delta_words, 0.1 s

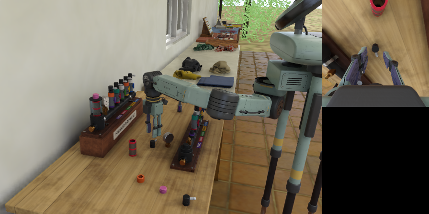R -26 576 1167, 0 100 0, -69 0 72, 42. Base. Camera 1459, 1 36 93, 100 -2 0

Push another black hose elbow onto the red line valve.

R down 3 cw 1 B500500500
